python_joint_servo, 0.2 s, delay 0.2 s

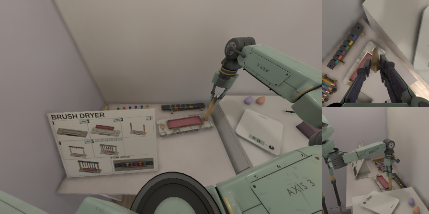R joints 64 112 -83 92 -67 96 58, 725 -130 195, 0 0 -100, -46 -89 0, 22. Torso joints 611. Base. Camera 234 23 563, 68 20 -71, 28 -96 0
arm.servo_j([1.122, 1.959, -1.442, 1.612, -1.177, 1.674, 1.017])
arm.gripper.move(0.022)
torso.move(0.611)
base.move(0.000, 0.000, 0.000)

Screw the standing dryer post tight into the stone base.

arm.servo_j([1.124, 1.981, -1.464, 1.612, -1.156, 1.652, 1.991])
arm.gripper.move(0.018)
